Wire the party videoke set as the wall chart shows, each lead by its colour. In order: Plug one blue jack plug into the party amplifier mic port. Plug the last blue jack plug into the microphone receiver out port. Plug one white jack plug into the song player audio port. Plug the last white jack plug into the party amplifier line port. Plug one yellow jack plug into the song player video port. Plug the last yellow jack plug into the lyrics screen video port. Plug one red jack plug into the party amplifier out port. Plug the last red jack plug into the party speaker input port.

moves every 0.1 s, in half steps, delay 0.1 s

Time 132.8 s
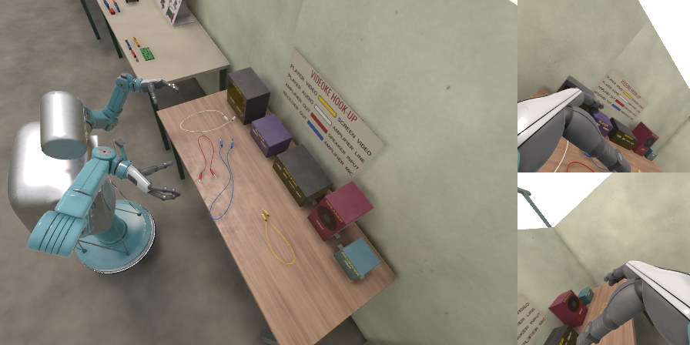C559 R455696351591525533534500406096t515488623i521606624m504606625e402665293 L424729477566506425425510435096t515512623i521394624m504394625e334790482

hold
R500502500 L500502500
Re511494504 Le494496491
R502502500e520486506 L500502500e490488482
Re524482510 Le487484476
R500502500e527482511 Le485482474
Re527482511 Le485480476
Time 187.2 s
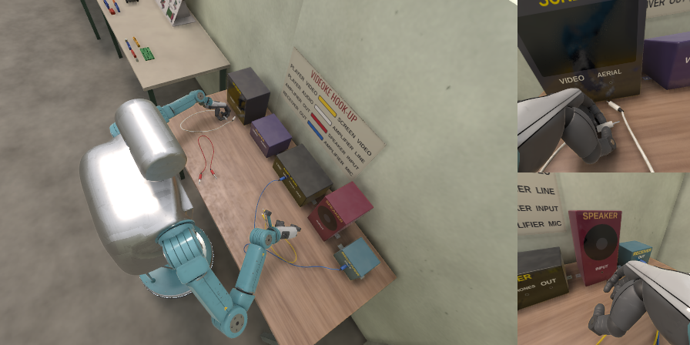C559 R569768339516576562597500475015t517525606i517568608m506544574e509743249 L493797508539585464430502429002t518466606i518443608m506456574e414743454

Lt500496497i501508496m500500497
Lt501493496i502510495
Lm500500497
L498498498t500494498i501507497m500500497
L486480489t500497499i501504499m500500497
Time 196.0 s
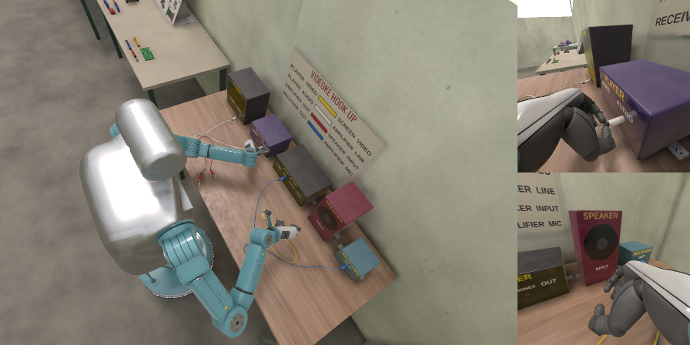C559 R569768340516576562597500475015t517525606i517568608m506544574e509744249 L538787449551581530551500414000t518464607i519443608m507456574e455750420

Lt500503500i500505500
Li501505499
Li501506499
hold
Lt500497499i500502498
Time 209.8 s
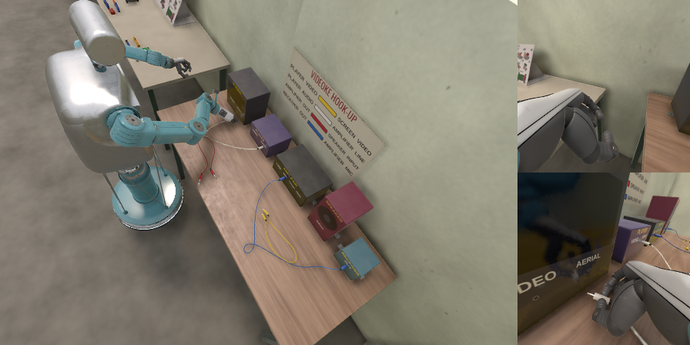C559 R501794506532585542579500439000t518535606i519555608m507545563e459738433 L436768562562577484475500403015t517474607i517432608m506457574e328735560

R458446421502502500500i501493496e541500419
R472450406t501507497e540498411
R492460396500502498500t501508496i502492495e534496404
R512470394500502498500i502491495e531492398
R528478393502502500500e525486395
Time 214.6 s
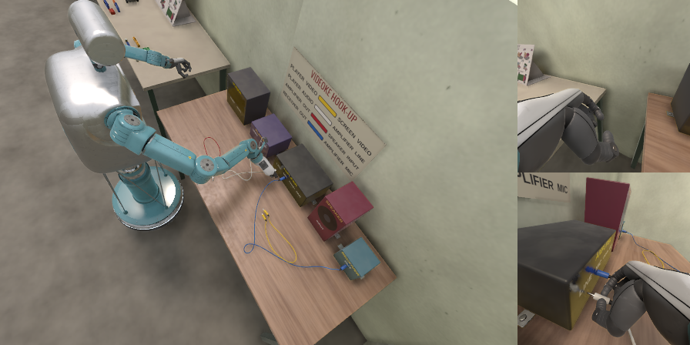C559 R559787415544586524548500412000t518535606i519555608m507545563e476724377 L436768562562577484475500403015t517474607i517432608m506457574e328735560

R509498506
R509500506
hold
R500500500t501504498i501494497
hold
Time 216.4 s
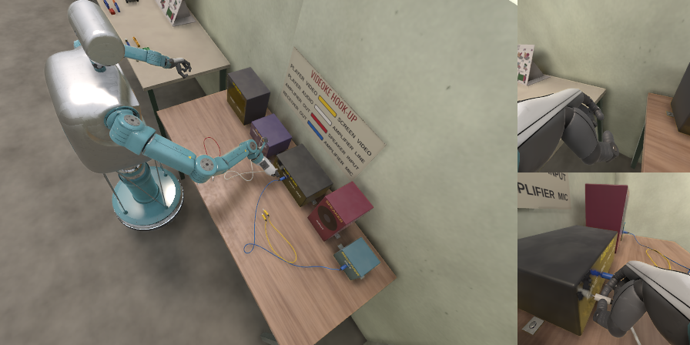C559 R563786417551582527548500412000t516535606i519555608m507545563e476726379 L436768562562577484475500403015t517474607i517432608m506457574e328735560

R516496517
R514496518
R509498513
hold
hold
R505500507t502510495i502489494
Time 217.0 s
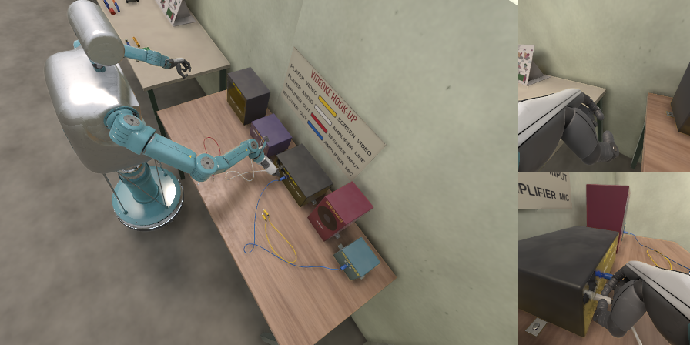C559 R564786418551582527547499412000t516535606i519555608m507545563e476726380 L436767562562577484475500403015t517474607i517432608m506457574e328735560

R503500504t500501500i500499500
R503500504t500499500i500501500
R501502504t500498500
R500500502t500497500i499502499
Rt500497500i499503500
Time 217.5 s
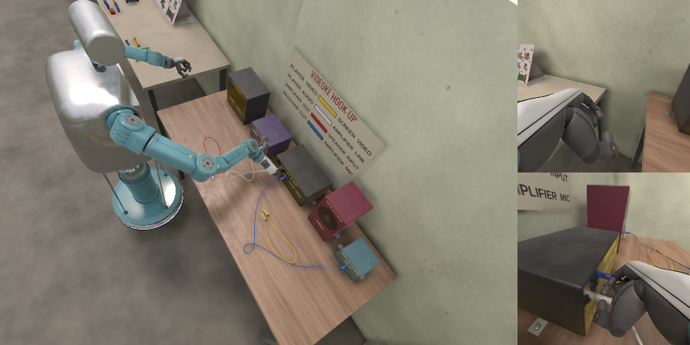C559 R564786418551581528548500412002t516534606i519557609m507545563e476726380 L436768562562577484475500403015t517474607i517432608m506457574e328735560

R498498500t500492502i498511500m500499504
Rt501495501i499509500m500498507
Rt501498500i499505499m500498507
Rm500500506
R498498498t501499500i500502500m500501505
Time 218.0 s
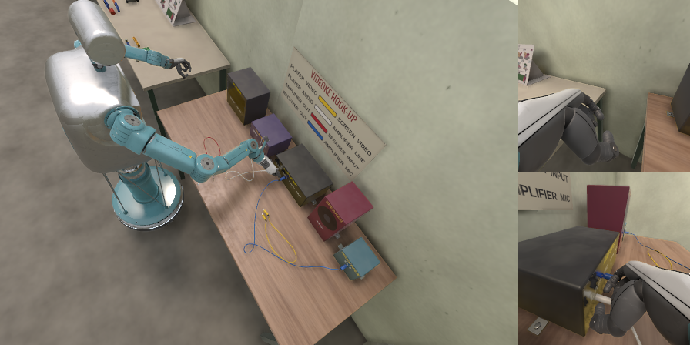C559 R564786418551581528548500412012t516527606i517566608m507543570e476726379 L436768562562577484475500403015t517474607i517432608m506457574e328735560

R486480492i500502500
R474462483500496500500
R466454464500480500500t500499500
R460460449500462502500
R462476438498446502500e459440382
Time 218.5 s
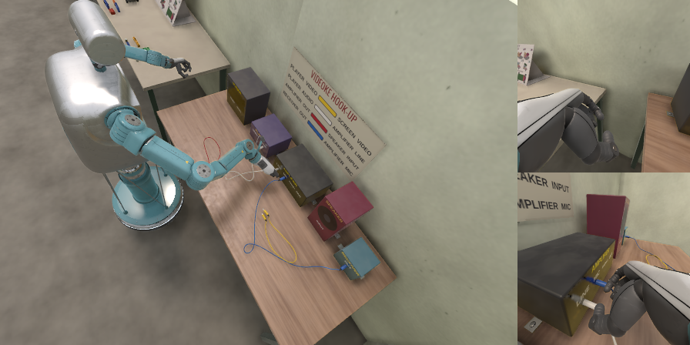C559 R558778413548581533557500418015t517526607i517568608m507544574e474722369 L436768562562577484475500403015t517474607i517432608m506457574e328735560

R467490435498436502500
R469500435499430504500
R472502438498432502500
R481500453498450500500
R488500472500468500500
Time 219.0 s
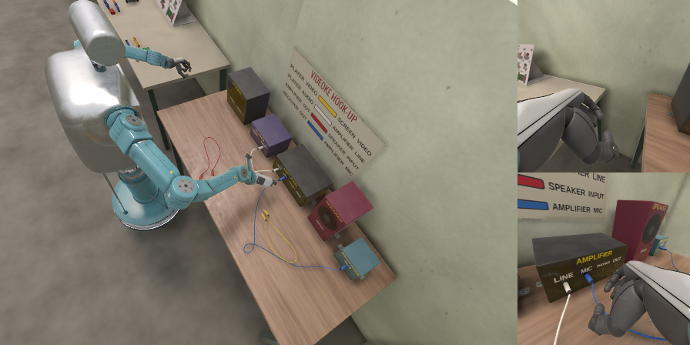C559 R548776397521583551592500462015t517526607i517568608m507544574e462708343 L436768562562577484475500403015t517474607i517432608m506457574e328735560

R492500481500478500500
R492500481500480502500
R492500481500480502500
R492502481498480500500
R493502483498480500500
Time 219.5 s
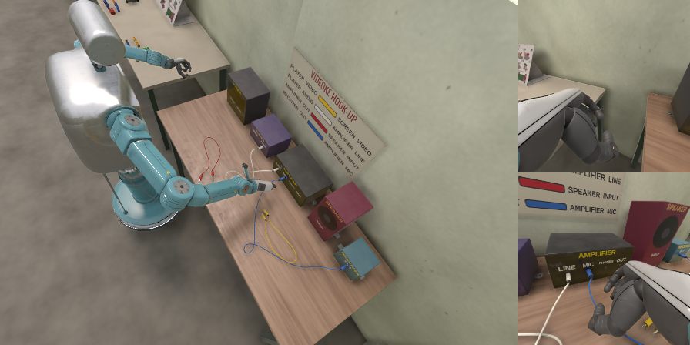C559 R545776392509583555598501482015t517526607i517568608m507544574e459704340 L436768562562577484475500403015t517474607i517432608m506457574e328735560

R493502483498480500500
R492500481498480500500
R492502481500480500500
R493502483500480500500
R493500485500478498500
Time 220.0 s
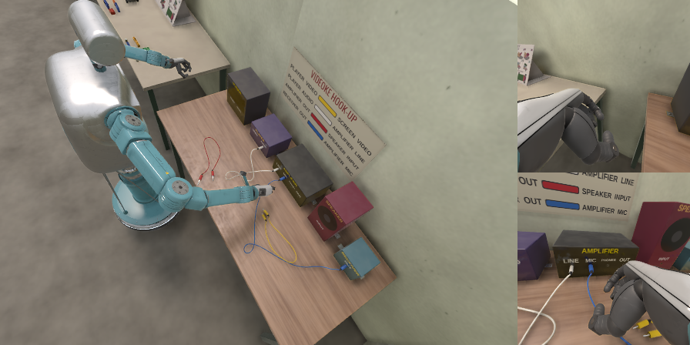C559 R543777387500584555600501500015t517526607i517568608m507544574e458703339 L436768562562577484475500403015t517474607i517432608m506457574e328735560

R493500485500478498500
R490502478498474500500
R485504462498456500500
R480502451498442498500
R481502457500450498500
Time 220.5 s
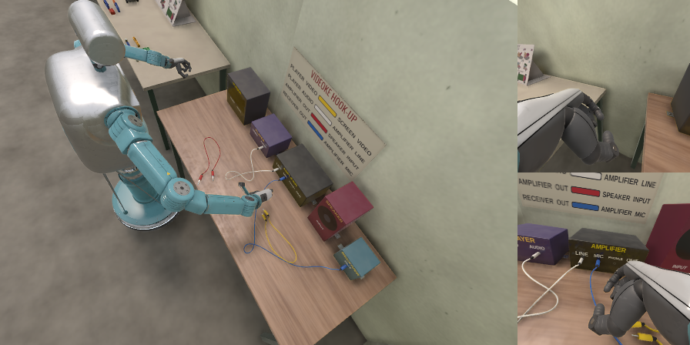C559 R539777379484584551595500530015t517526607i517568608m507544574e459707340 L436768562562577484475500403015t517474607i517432608m506457574e328735560

R486502472500466500500
R491502487498482500500
hold
hold
hold
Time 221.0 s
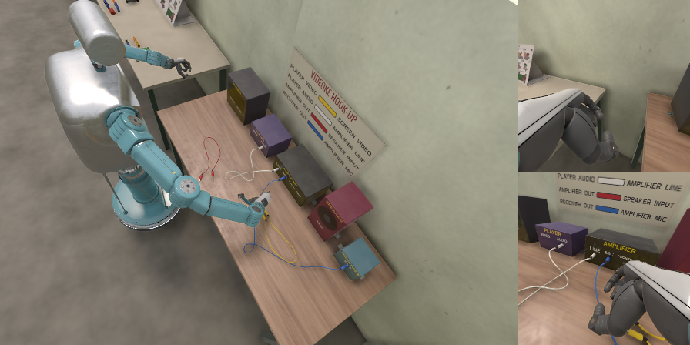C559 R536777374474585546587500550015t517526607i517568608m507544574e463712346 L436768562562577484475500403015t517474607i517432608m506457574e328735560

hold
hold
R500500502
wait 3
B500494500
B501481500
B502466500
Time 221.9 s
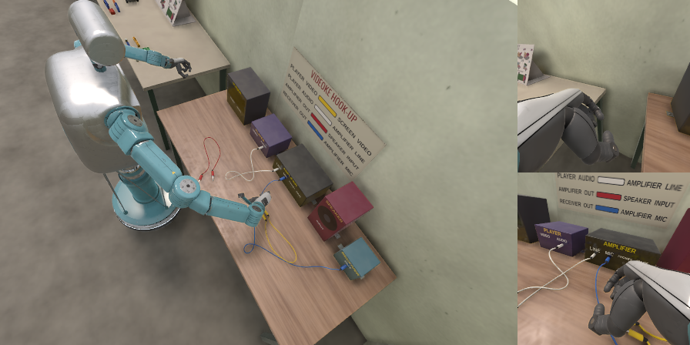C559 R536777374474585545587500550015t517526607i517568608m507544574e464712345 L436768561562577484475500403015t517474607i517432608m506457574e329735560

B502454500
B502450500
B502453500
B501462500
B501476500
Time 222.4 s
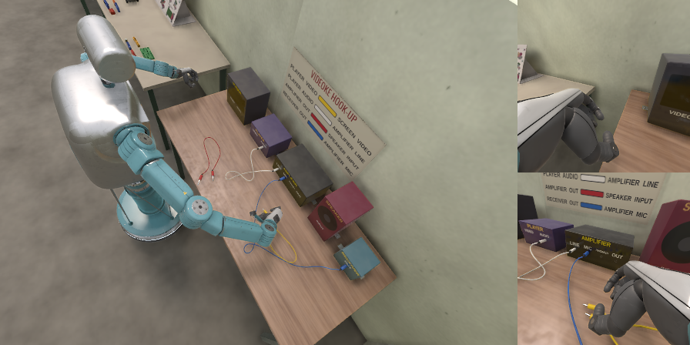C559 R549778353474585546587500550015t517526607i517568608m507544574e477712326 L449768541562577484475500403015t517474607i517432608m506457574e342735540

hold
hold
hold
hold
hold
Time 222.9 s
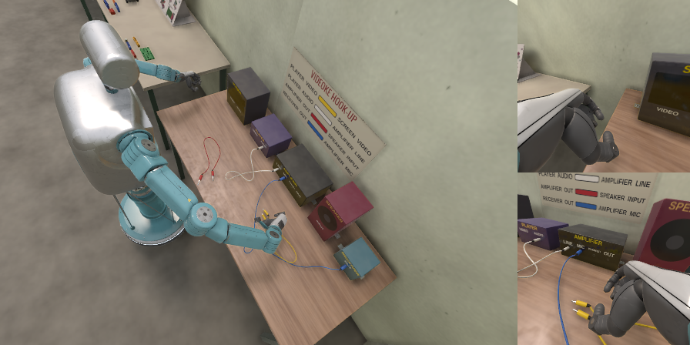C559 R552777349474585546587500550015t517526607i517568608m507544574e480712321 L452768537562577484475500403015t517474607i517432608m506457574e345735535

hold
hold
hold
R499516494
R496530489500502500500
